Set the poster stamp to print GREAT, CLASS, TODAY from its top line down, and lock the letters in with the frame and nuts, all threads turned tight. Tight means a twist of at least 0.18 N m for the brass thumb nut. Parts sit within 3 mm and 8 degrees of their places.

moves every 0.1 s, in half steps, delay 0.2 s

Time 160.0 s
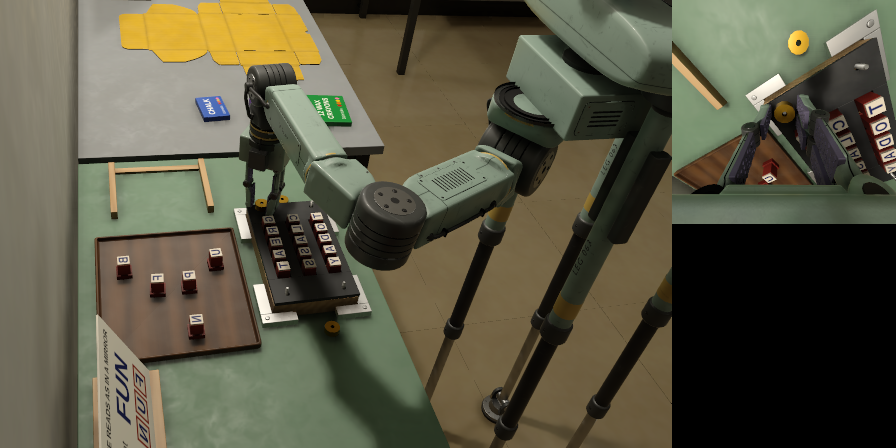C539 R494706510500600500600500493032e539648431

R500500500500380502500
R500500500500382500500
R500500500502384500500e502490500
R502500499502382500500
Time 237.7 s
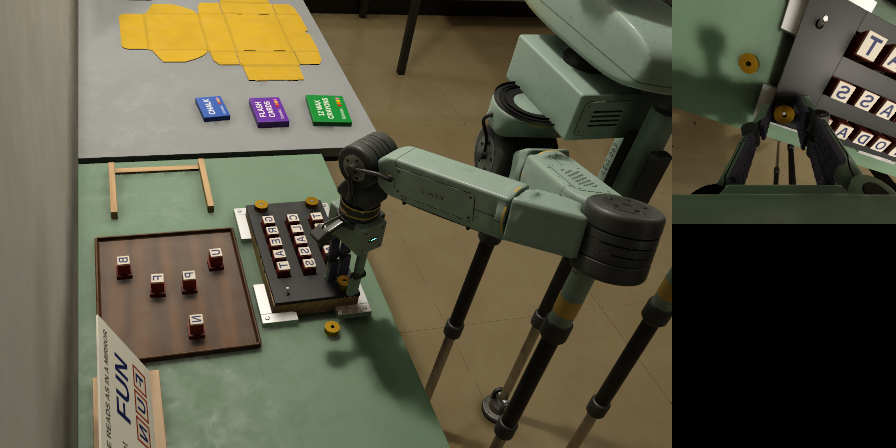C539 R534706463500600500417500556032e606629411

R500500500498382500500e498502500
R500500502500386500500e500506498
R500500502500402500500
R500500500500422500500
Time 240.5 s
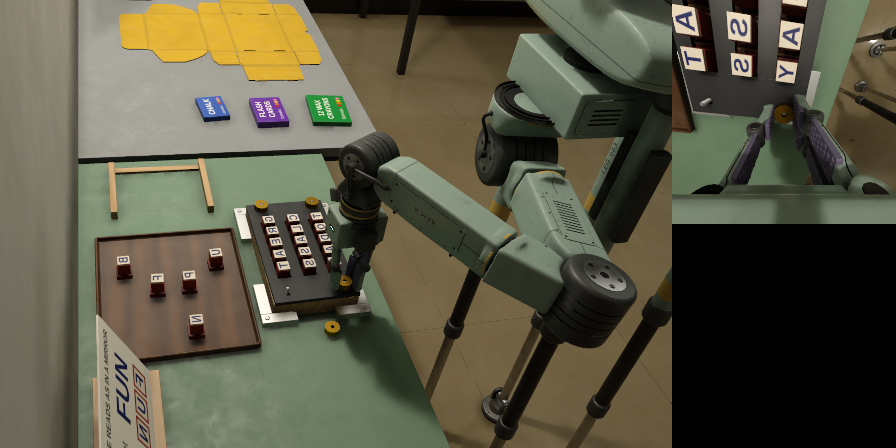C539 R534706463500600500600500506023e603653407

R498502500500618500500e496526499
R498502500500618500500e498514500
R498502500500618500500e504484499
R498502500500618500500
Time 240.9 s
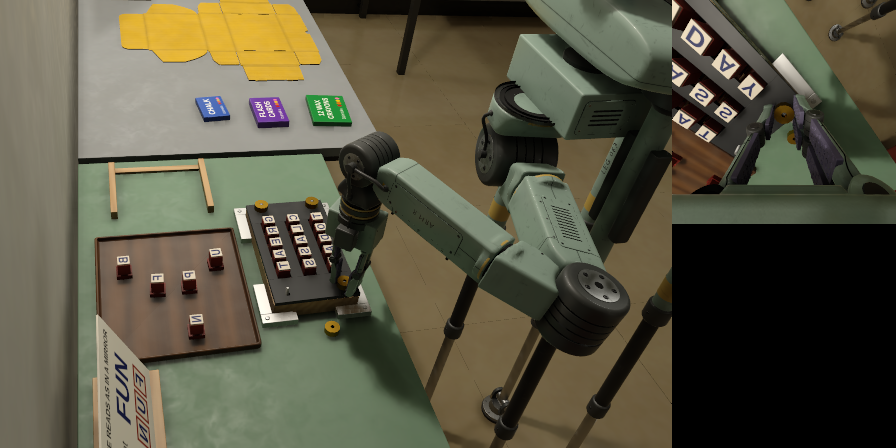C539 R534706463500600500569500428023e603657406

R500502500500616500500
R500502500500614500500
R500502502500598500500
R500502502500572500510
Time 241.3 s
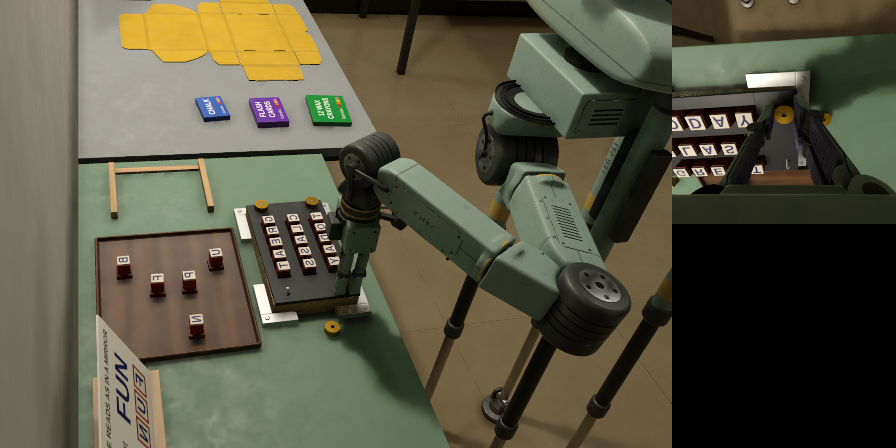C539 R534706463500600500489500401023e603657406

R500502502500516500509
R498500501500456500500
R498500500500414500500
R500500500500394500500
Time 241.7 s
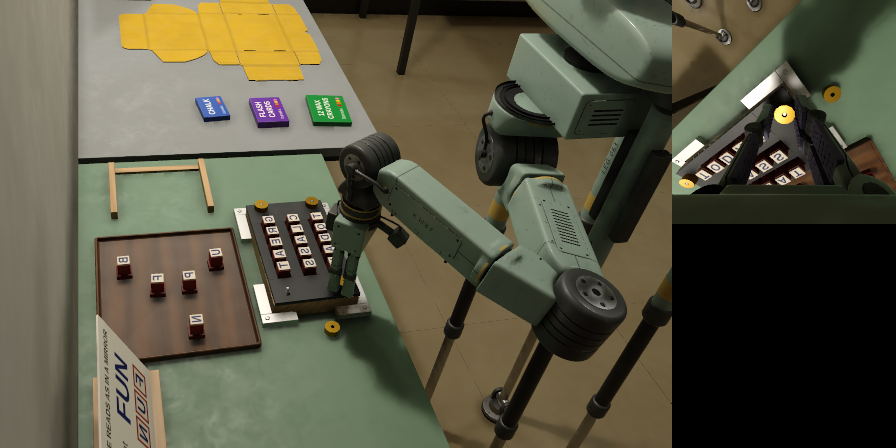C539 R534706463500600500476500403032e603658406

R500500500500386500500
R500500500500382500500
R500500498500384500500
R498500500500382500500
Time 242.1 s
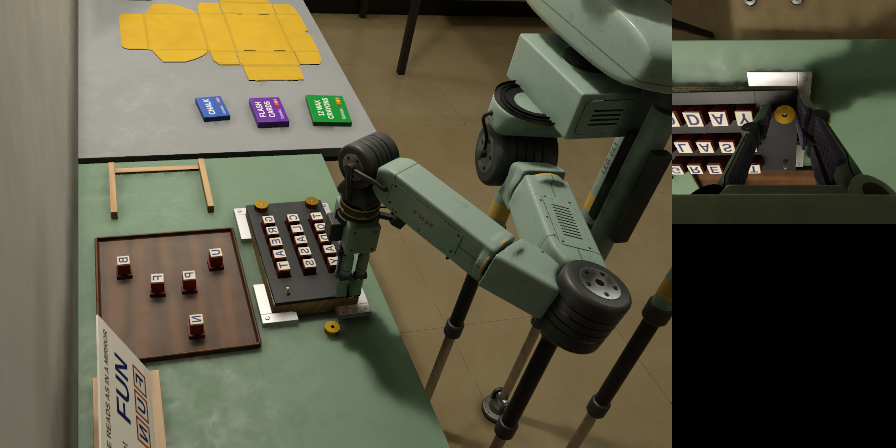C539 R534706463500600500546500411032e603653407

R498500500500382500500
R500500500500382502500
R500498498500382502500
R500498498500384500500
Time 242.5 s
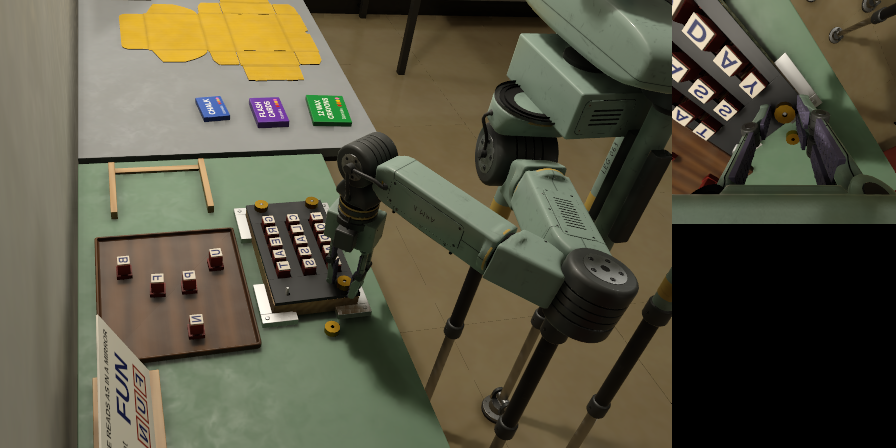C539 R533707463500600500599500490032e604647407

R500500500500380500500e501484502
R500500500502384500500
R500500500502384500500
R500500498500384500500
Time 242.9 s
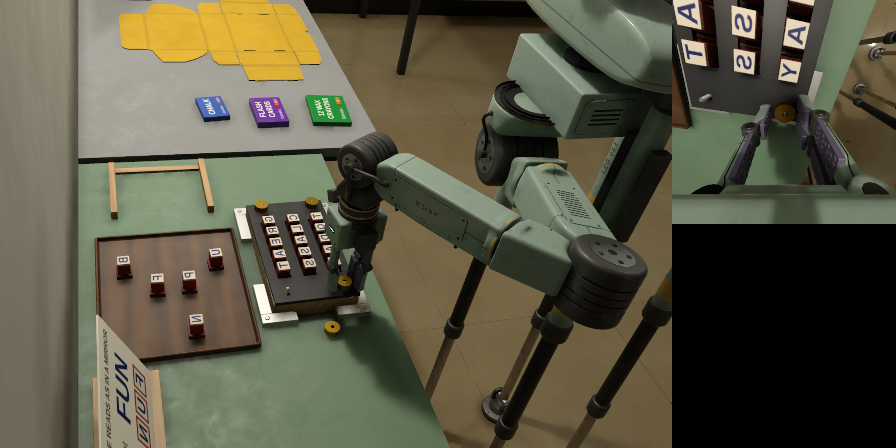C539 R533706463500600500579500562032e605643408

R502500500500382500500
R502500500500382500500
R502500500500384500500
R500500500500382500500
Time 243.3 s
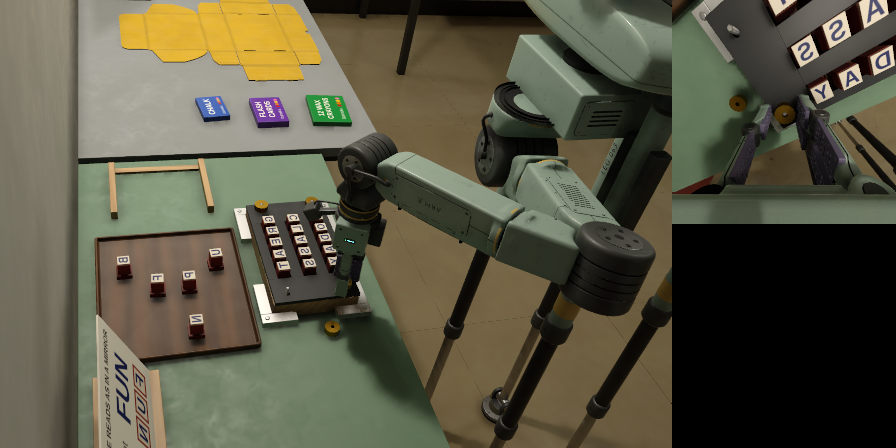C539 R534706463500600500492500600032e606636409

R500500500500380500500
R500500500500384500500
R500500500500384500500e502496500
R500500500500382500500e501510496
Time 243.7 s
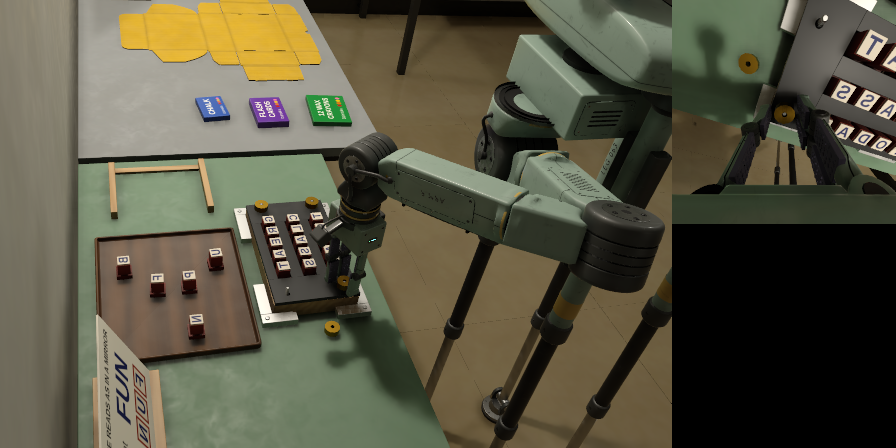C539 R534706463500600500425500566032e606628412

R500500502500380500500
R500500502500388500500
R500500500500404500500e500480508
R500500500500424500500e501516494
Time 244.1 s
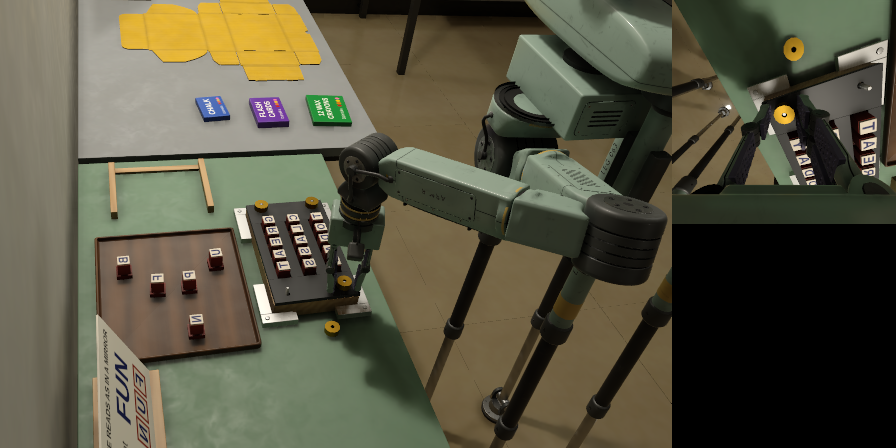C539 R534706463500600500403500474032e606625412

R500500500500456500500e500526490
hold
hold
hold
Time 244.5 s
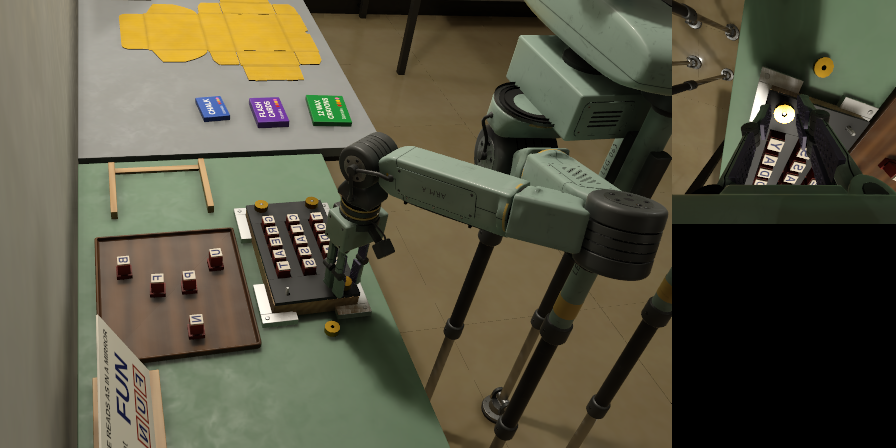C539 R534706463500600500419500442032e606628411

R500500500500530500486
R500498500500562500500
R500498500500590500500
R500500498500608500500e500536490
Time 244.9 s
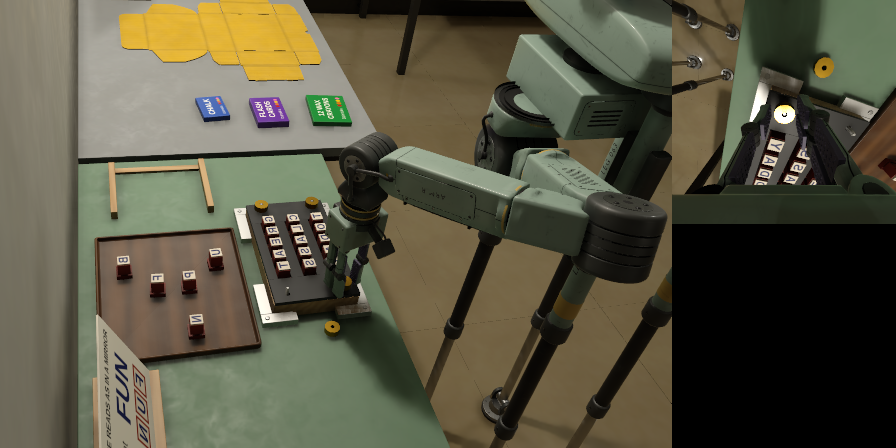C539 R534706463500600500411500454029e606630411

R502500500500616500500
R500500498500618500500
R500500498500616500494
R500500498500618500500
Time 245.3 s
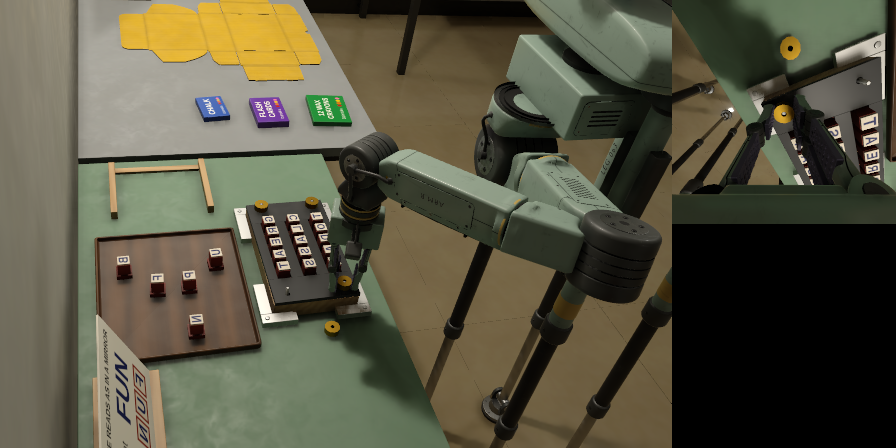C539 R534706463500600500405500533023e606637409

R500500498500620500500e495534495
R500500498500616500500
R500500500500614500500
R498500500500618500500
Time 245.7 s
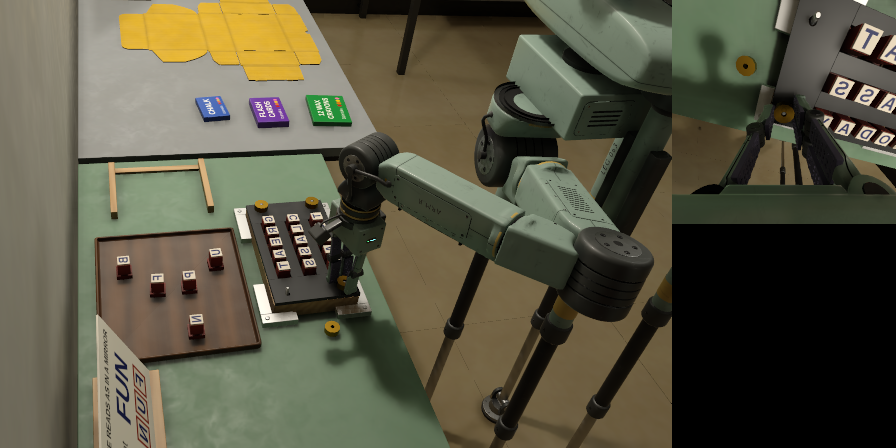C539 R534706463500600501465500594023e605644408

R498502500500618500500
R498502500500620500500
R498502500500618500500e495532497
R498502500500616500500
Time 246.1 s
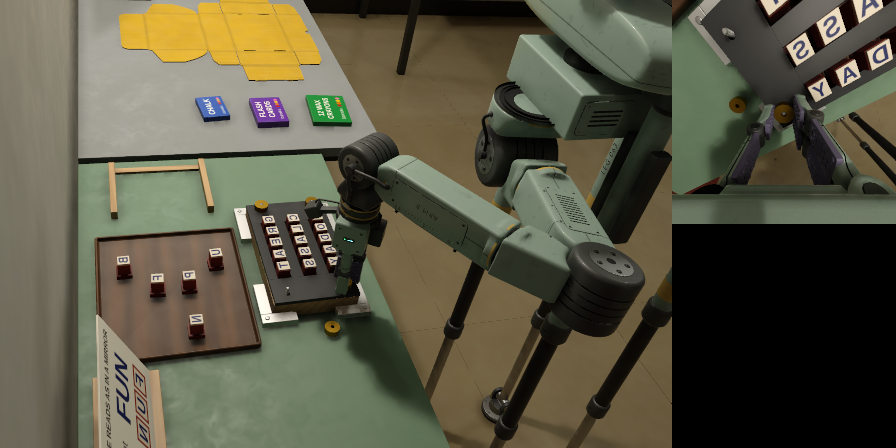C539 R534706463500600500559500580023e604649407

R498502500500616500500
R498502500500616500500
R498502501500618500500
R498502501500618500500
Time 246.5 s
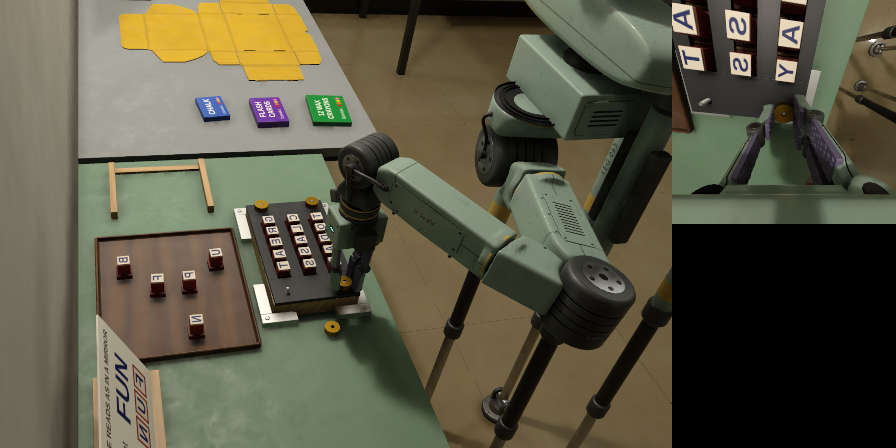C539 R534706463500600500600500506023e603654407

R500502502500618500500
R500502502500616500500e502490499
R500502502500618500500
R500502502500620500500
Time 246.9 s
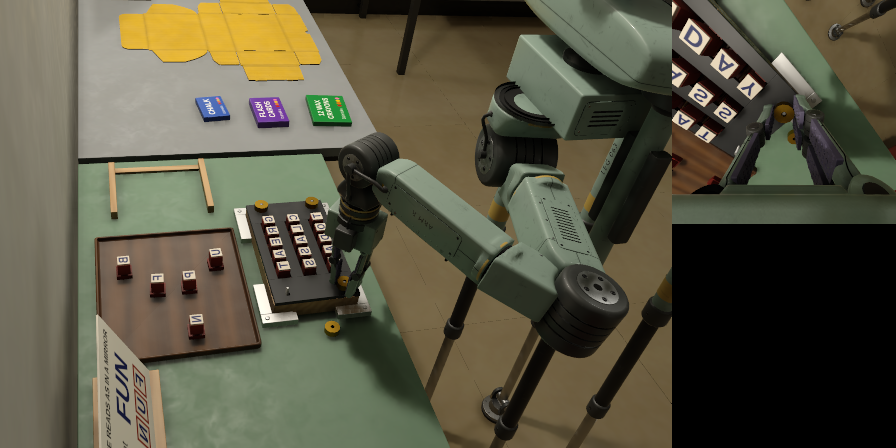C539 R534706463500600500569500428023e603656406

R500502502500616500500
R500502502500614500500
R501502502500598500500
R501502502500570500510
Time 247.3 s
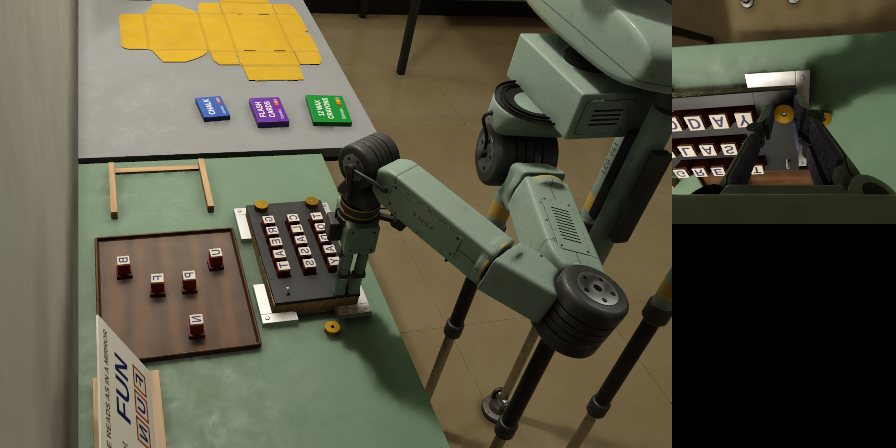C539 R534706463500600500498500400023e603658406

R501502502500514500508
R500500502500456500500
R500500500500416500500
R500500500500394500500
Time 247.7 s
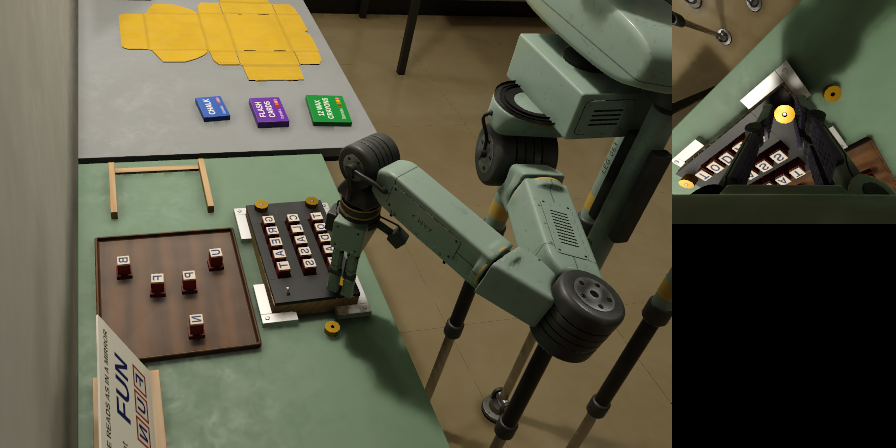C539 R534707463500600500468500405032e603658406

R500500500500382500500
R498498500500382500500
R498500500500384500500
R499500498500382500500
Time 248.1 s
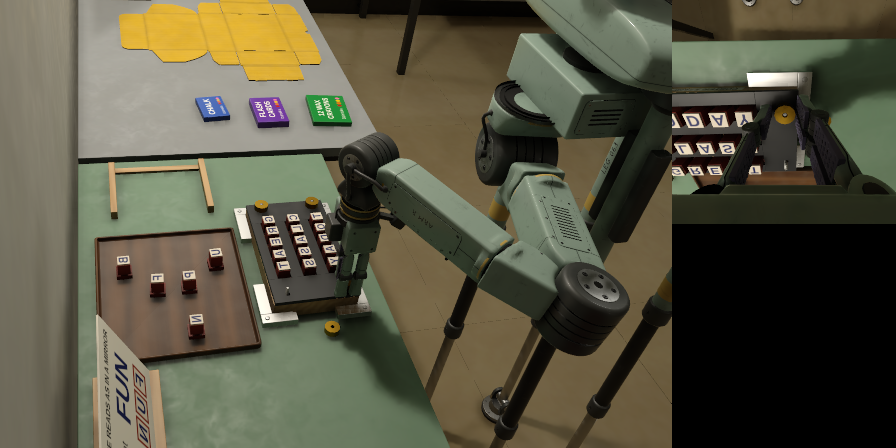C539 R534707463500600500545500411031e603654407

R500500498500384502500
R500500498500384502500
R500500500502382500500
R500500500502380500500
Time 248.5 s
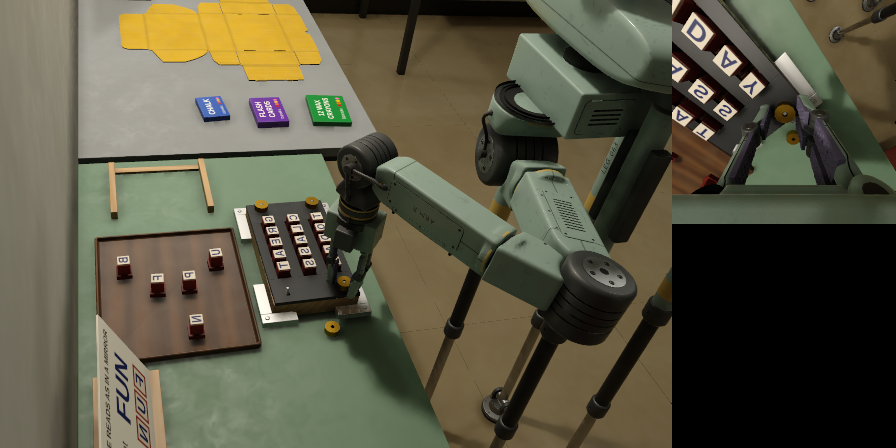C539 R534707463500600499597500477032e604649407

R500500500500384500500
R500500500500382500500
R500500500500384500500
R502500499500382500500
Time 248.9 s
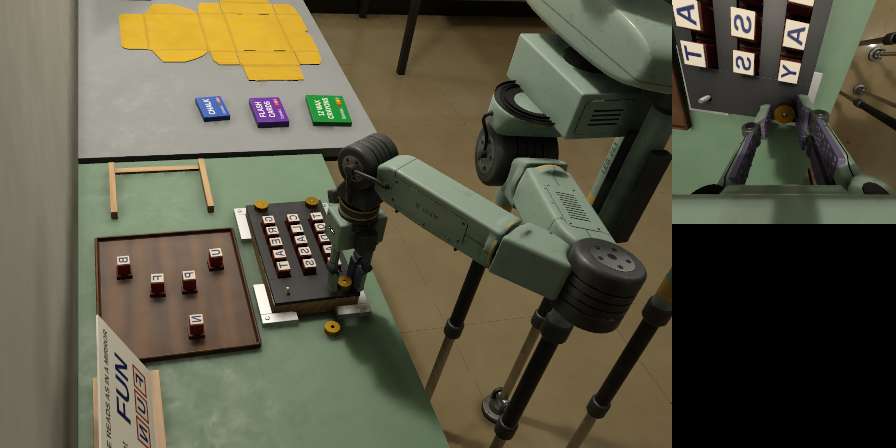C539 R533707463500600500572500569031e605643408

R500500498500384500500e507478504
R500498500500384500500
R500498500500384500500
R502500500500382500500
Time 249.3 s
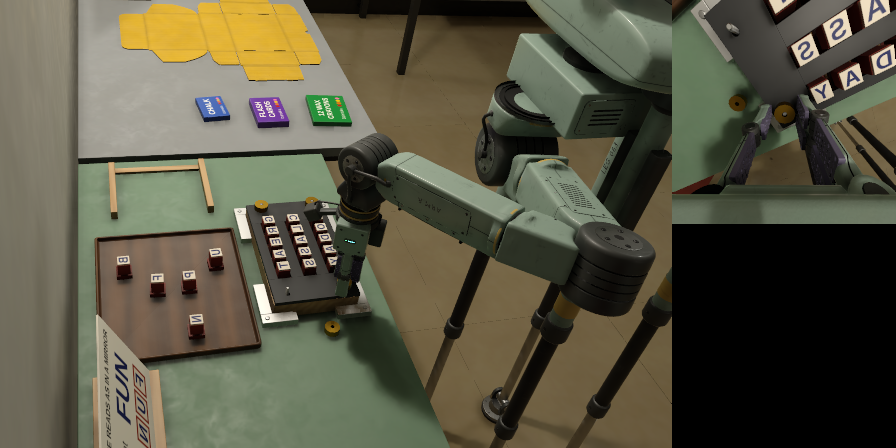C539 R534707463500600500504500600032e606637409

R502500500500384502500
R500500502500382502500
R500500502500382500500e501476506
R500500500502384500500e500510498
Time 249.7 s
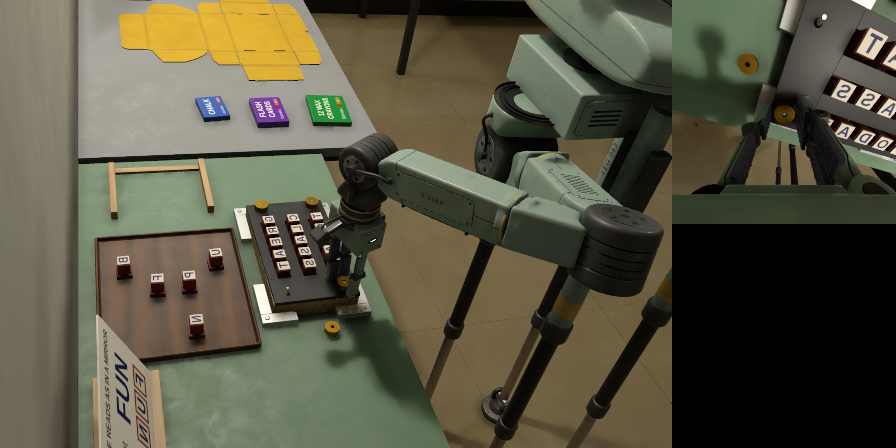C539 R534707463500600500418500557032e606629411

R500500500500380500500e499506498
R500500500500386500500
R500500502500404500500
R500500500500422500500
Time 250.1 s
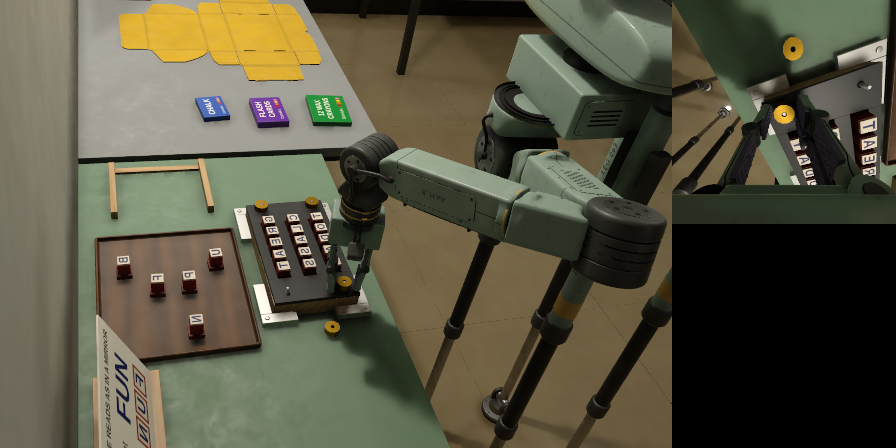C539 R534707463500600500403500476031e606628412

R500500500500456500500
hold
hold
hold
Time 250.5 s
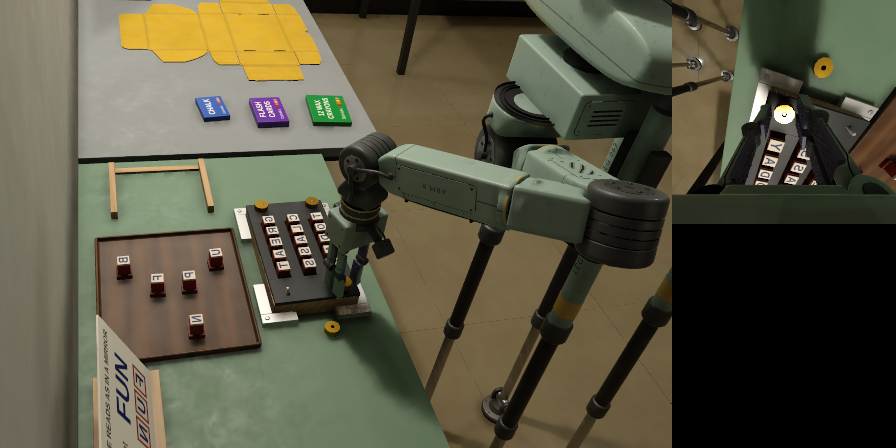C539 R534707463500600500418500442032e606624413

R500500500500530500487
R500500500500562500500
R500500500500588500500
R500500500500608500500e501540486
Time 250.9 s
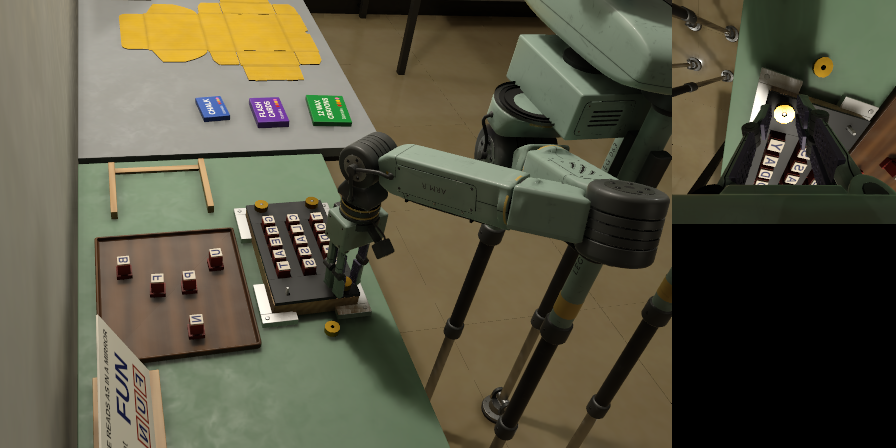C539 R534707463500600500410500455029e606626412

R502500500500616500500
R500500498500618500500
R500500498500616500494
R500500498500616500500
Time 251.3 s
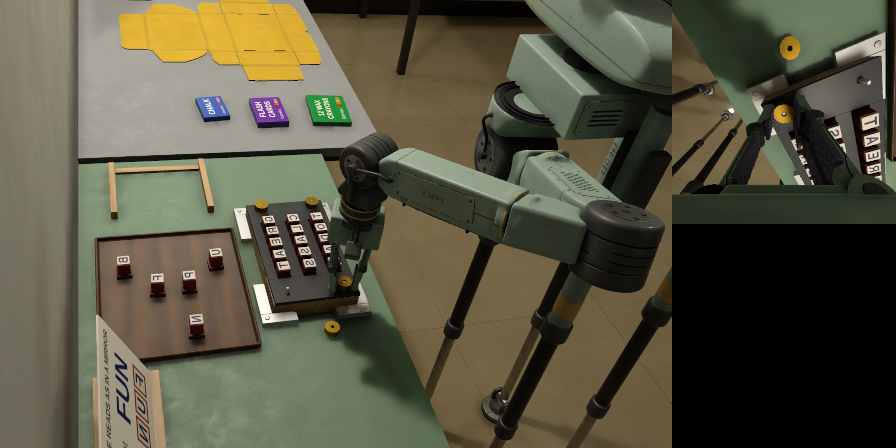C539 R534707463500600500406500533023e606634410

R500500498500616500500e498536493
R500500500500616500500
R498500500498618500500
R498500500498616500500
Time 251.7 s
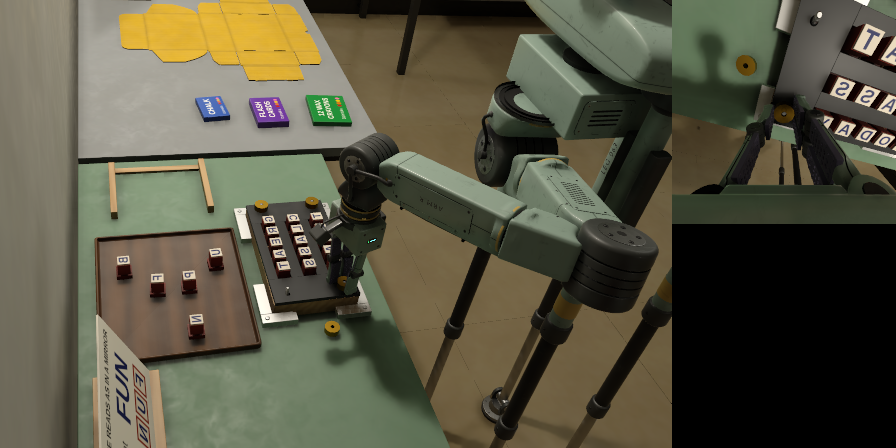C539 R534707463500600501475499597023e606641408

R498500500500618500500
R498500500500620500500
R498502500500618500500
R498502500500618500500e495530497
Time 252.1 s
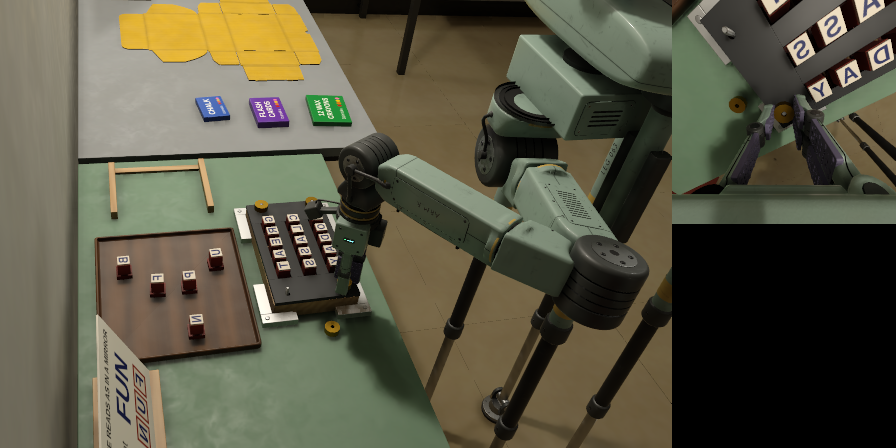C539 R534707463500600500559500581023e605646407

R498502501500616500500
R498502501500614500500
R498502501500616500500
R500502502500620500500
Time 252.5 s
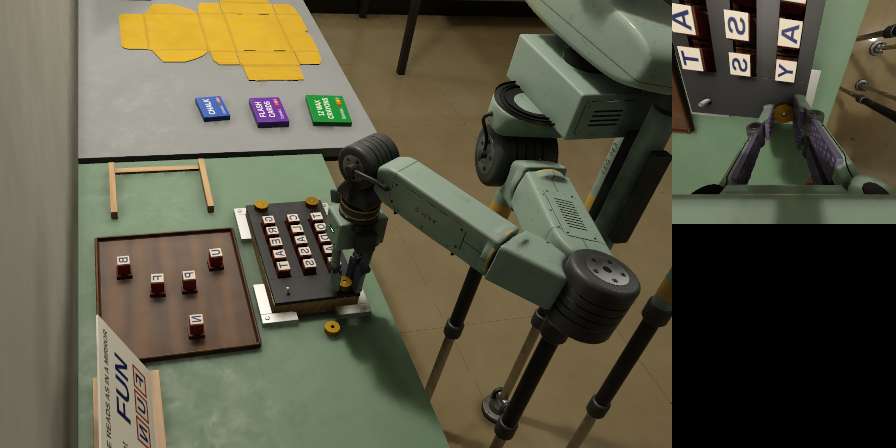C539 R534707463500600500600500508023e604651407

R500502502500618500500e496524499
R500502502500616500500
R500502502500618500500
R500502502500618500500
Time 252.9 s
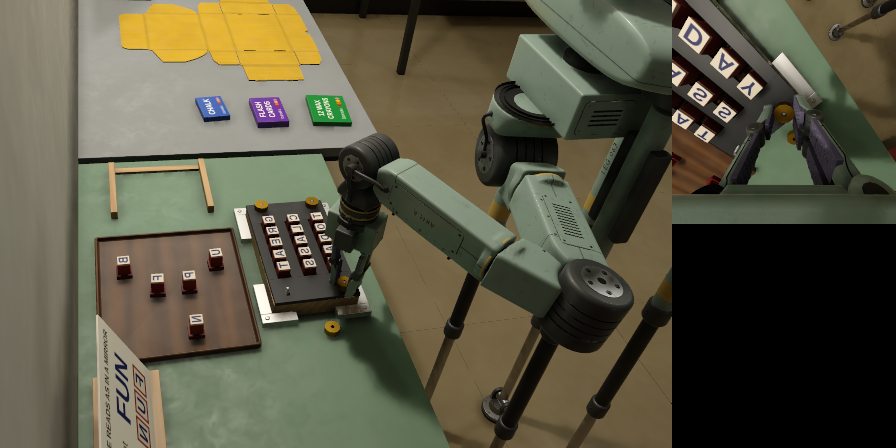C539 R534707463500600500569500428023e603656406

R500502502500620500500e502484500
R501502502500614500500
R501502502500596500500
R501502502500572500510
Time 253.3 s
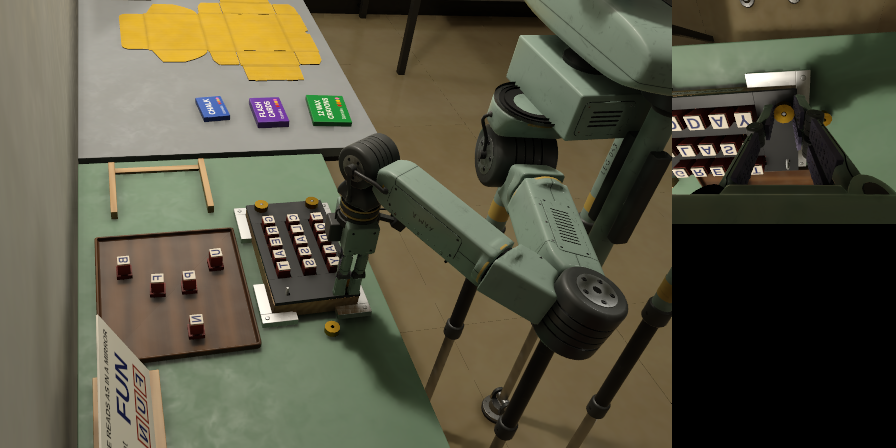C539 R534707463500600500500500400023e604656407

R501502502500514500508
R500500502500458500500
R500500500500414500500
R500500500500392500500
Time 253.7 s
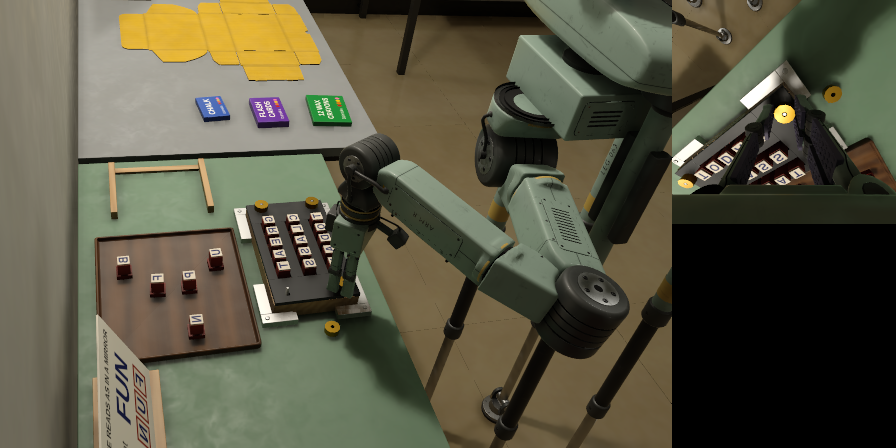C539 R534707463500600500469500405031e603656406

R500500500500384500500
R498500500500382500500
R498500500500384500500
R500500498500382500500
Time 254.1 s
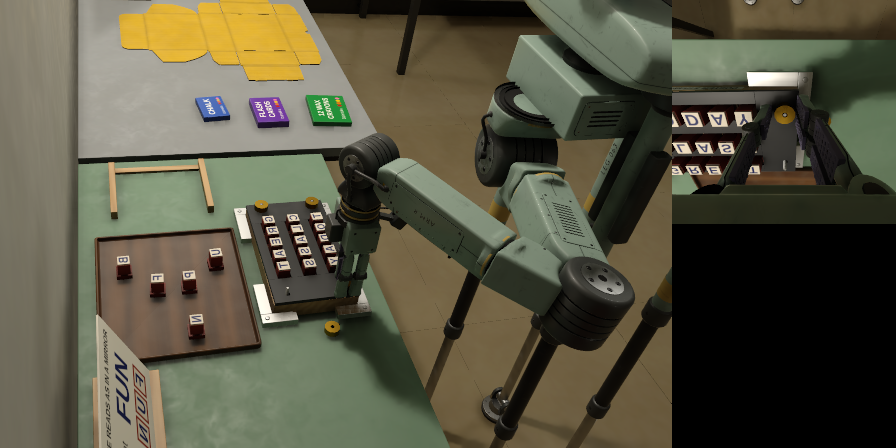C539 R533707463500600500555500417031e604651407

R500500500500384500500
R500498500500384500500
R500498500500382502500
R500500498500384502500
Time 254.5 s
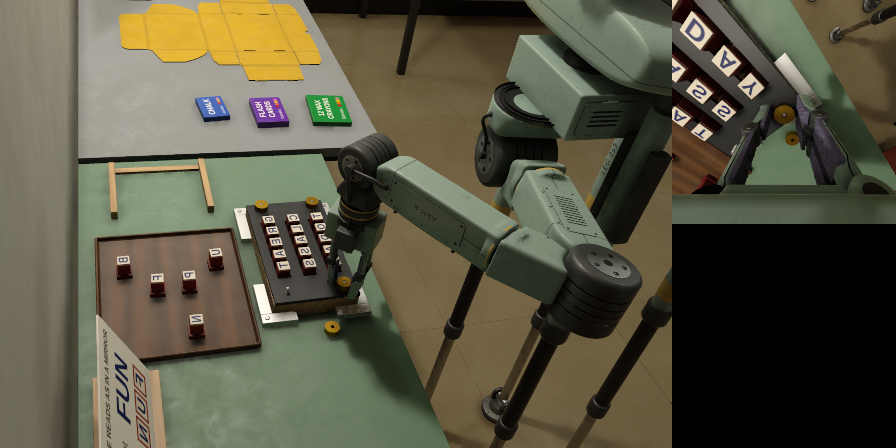C539 R533707463500600500600499490031e604645407

R500500498502382500500
R500500498502382500500e507478504
R500500498500382500500
R500500500500382500500
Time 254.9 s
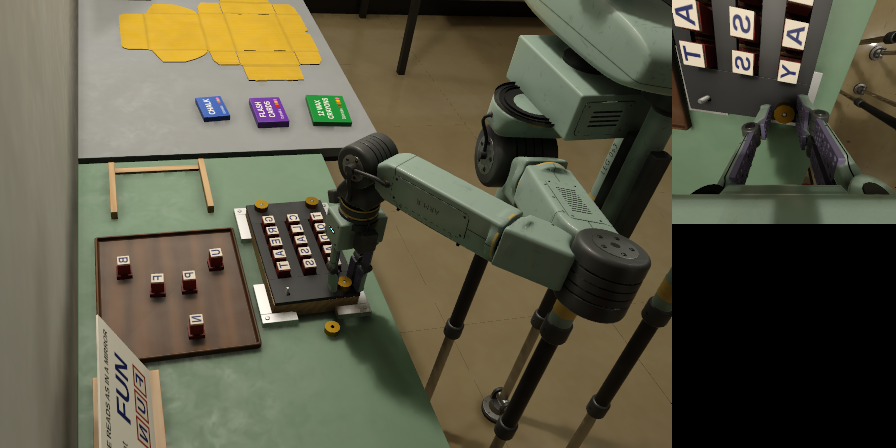C539 R533707463500600500579500561031e605640408

R500500500500382500500
R502500500500382500500
R502500500500382500500
R500500500500386500500e502472509
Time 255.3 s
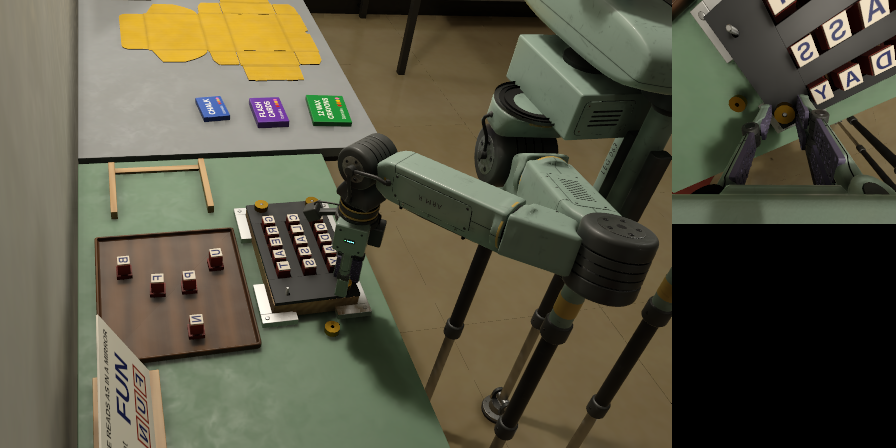C539 R534707463500600500491500600032e606633410

R500500502500384502500e502480507
R500500500500382502500e502506499
R500500500500384500500
R500500500502382500500e500504500
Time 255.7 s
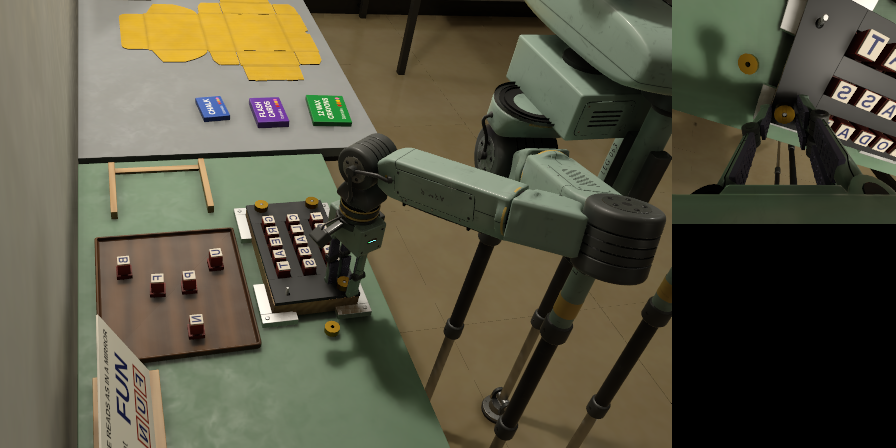C539 R534707463500600500418500558032e606629411

R500500502500382500500e501512494
R501500502500384500500
R500500500500404500500
R500500500500424500500
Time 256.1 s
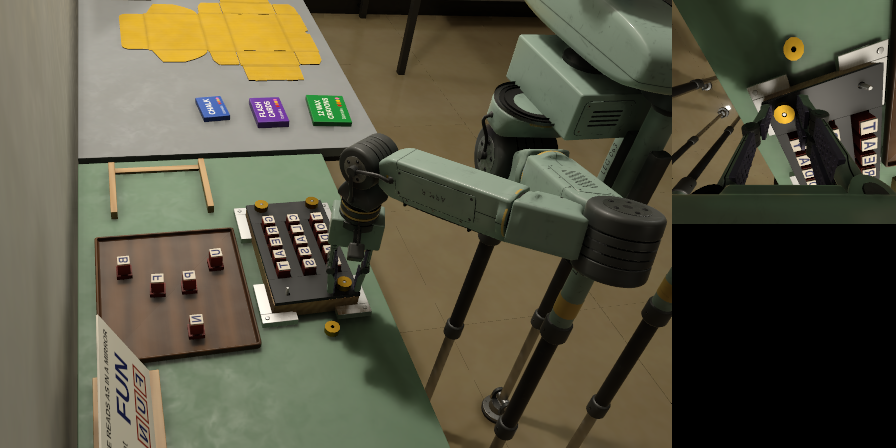C539 R534707463500600500403500475032e606629411

R500500500500458500500
hold
R500500500500498500500
hold
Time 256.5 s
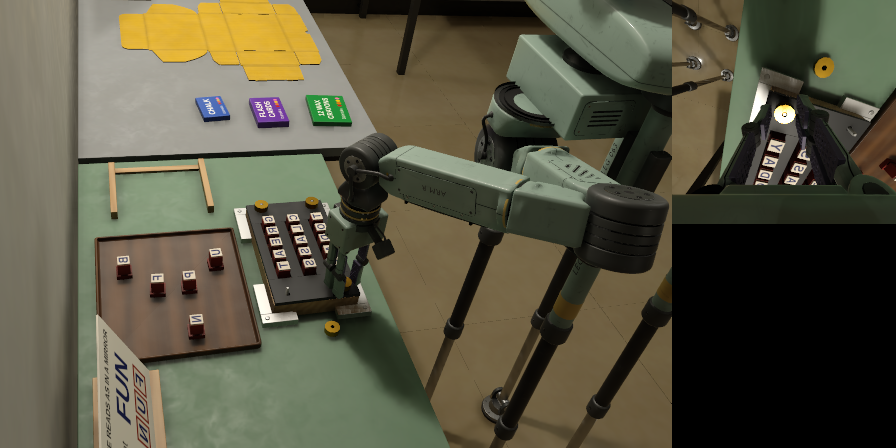C539 R534707463500600500418500442032e606625413

R500500500500504500487
R500500500500528500500
R500498500500554500500e500524492
R500498498500578500500
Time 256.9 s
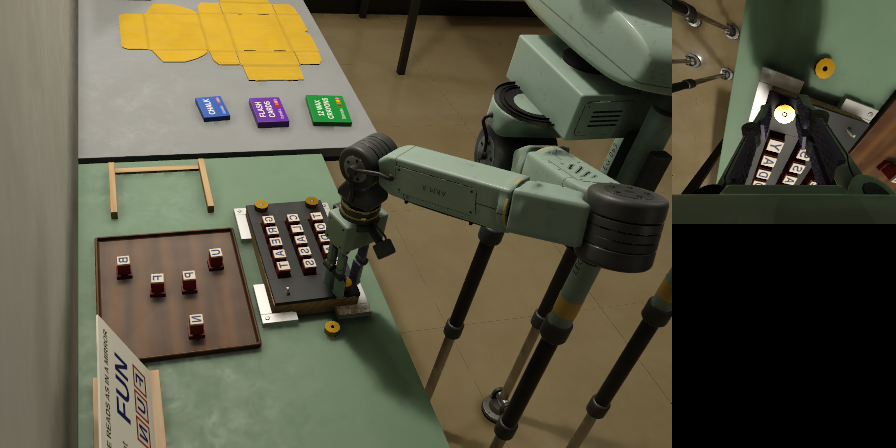C539 R534707463500600500414500449027e606626412

R502500500500596500500
R502500500500604500500
R500500500500606500494
R500500500500606500500e498534491
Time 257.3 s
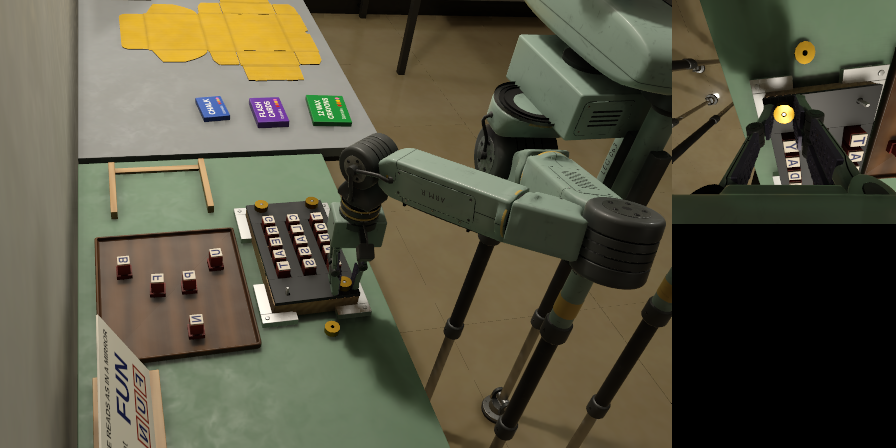C539 R534707463500600500400500504023e606632410

R500500498500604500500
R500500498500604500500
R500500498498606500500
R500500498498606500500e495530495
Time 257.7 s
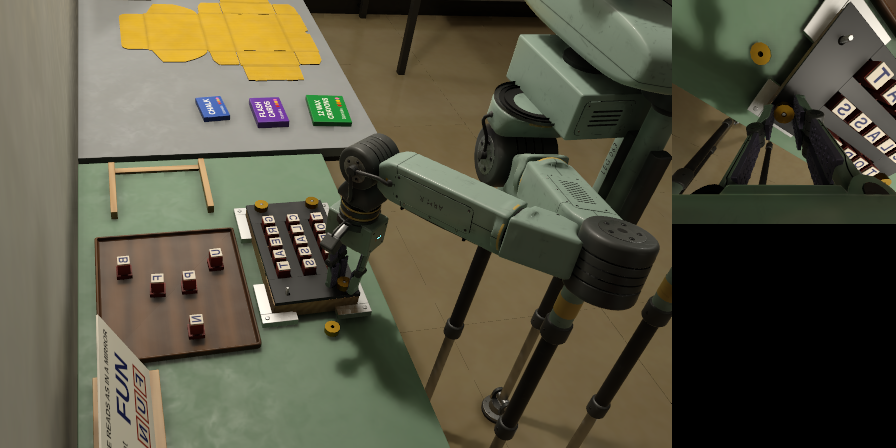C539 R534707463500600500440499580023e606639409

R500500498498604500500
R500500498498604500500
R499500498498606500500
R498500500498606500500
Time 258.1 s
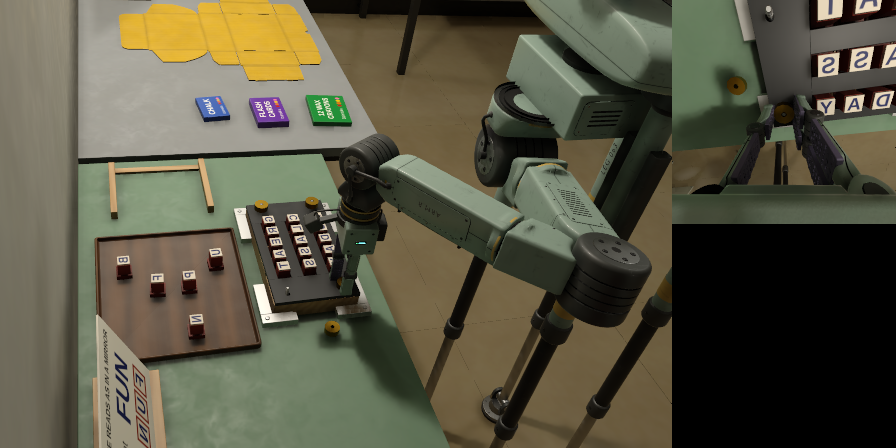C539 R534707463500600500506500600023e605645407

R498500500498604500500
R498500500500592500500
R498500500500578500500
R498500500500558500500
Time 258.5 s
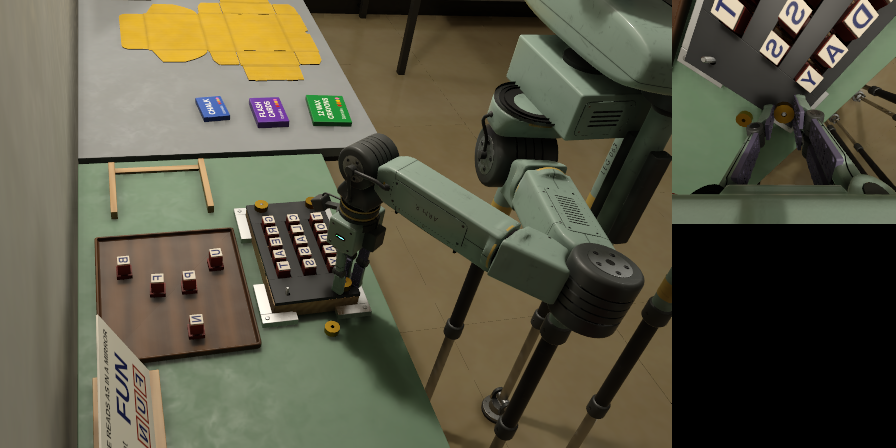C539 R534707463500600500579500561023e604649407

R498500500500546500500e496514499
R498500500500538500500
R498500500500536500500
R498500500500536500500
